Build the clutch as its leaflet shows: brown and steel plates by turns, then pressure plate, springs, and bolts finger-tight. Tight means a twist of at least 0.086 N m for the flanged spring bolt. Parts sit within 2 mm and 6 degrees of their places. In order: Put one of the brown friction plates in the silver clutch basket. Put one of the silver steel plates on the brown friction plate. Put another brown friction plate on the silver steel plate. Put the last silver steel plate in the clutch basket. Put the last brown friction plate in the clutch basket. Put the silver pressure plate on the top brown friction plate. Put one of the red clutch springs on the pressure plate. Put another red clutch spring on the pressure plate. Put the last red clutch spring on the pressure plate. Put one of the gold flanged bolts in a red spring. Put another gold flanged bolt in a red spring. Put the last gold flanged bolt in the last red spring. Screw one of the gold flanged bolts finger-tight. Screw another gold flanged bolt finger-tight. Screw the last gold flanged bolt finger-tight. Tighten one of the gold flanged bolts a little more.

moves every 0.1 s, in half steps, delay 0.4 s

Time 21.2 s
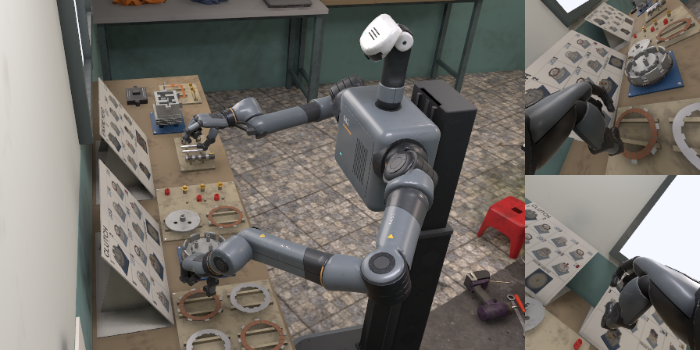C534 R451737650440576474430435470017t517522607i526567608m506543575r487540567e579721703 L467767524492600502570507428018t517478607i526433609m506456575r487460567e565701467

Ri500502500r500500501 Li500498501m500500501
hold
hold
L502506502
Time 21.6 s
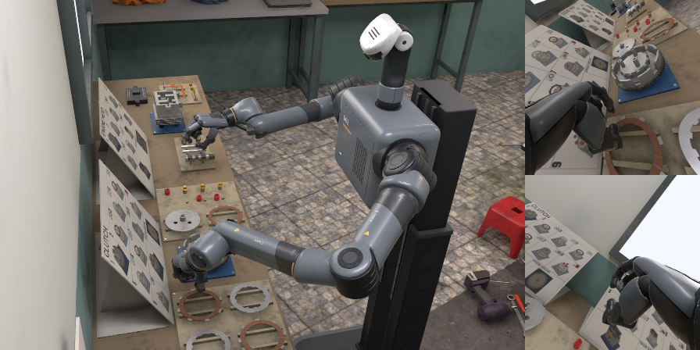C534 R451737651440576474430435470013t517526607i526566609m506544574r487540566e579721703 L463774532501600499561499421013t517474607i526434608m506456574r487459566e554705474

L501516506
L499528508500502502500
L497536508
L499536506
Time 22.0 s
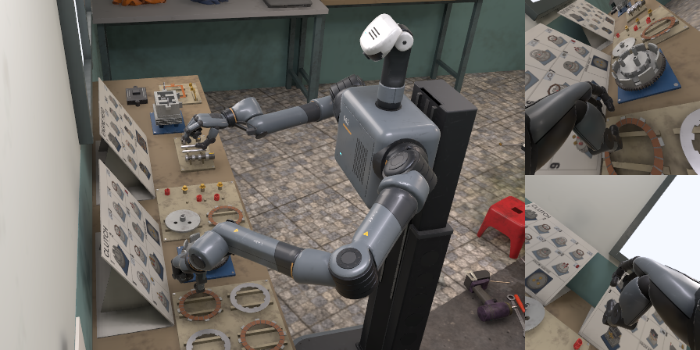C534 R451737650440576474431434470014t517526608i526567609m506544575r487540567e579721703 L463774532501600499561499421014t517475608i526432609m506456575r487459567e553706475

L500530502
L500520500
L500510500502500500500
hold
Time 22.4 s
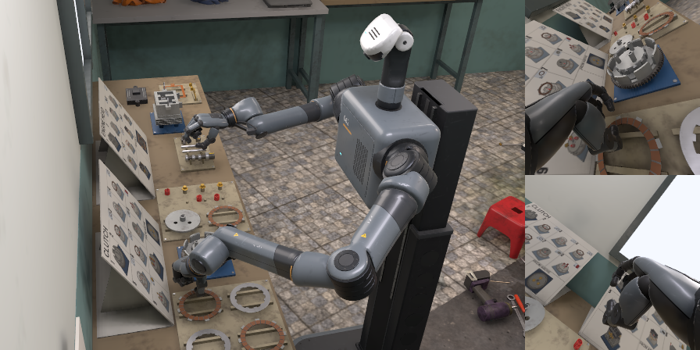C534 R451736650440576474431435470014t517526608i526567609m506544575r487540567e579721703 L463780534500600499560499420014t517475608i526432609m506456575r487459567e553709476

hold
hold
Lt500495500i499505500
hold
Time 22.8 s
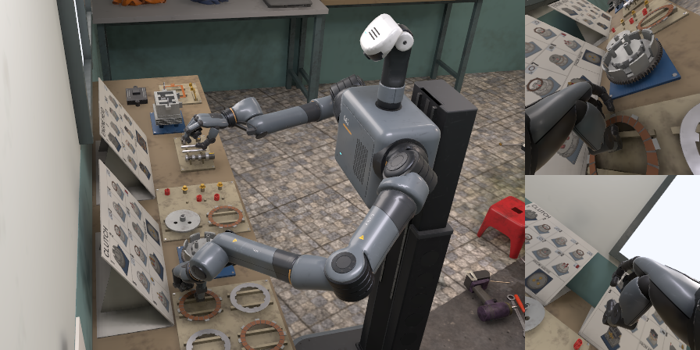C534 R451736650440576474431434470014t517526608i526567609m506544575r487540567e579721703 L463784534500600500560500420014t517475608i526432609m506456575r487459567e552711478

Li499505500
Li499505500
Li499505500
Lt500499500i499505500
Lt500502500i500501500
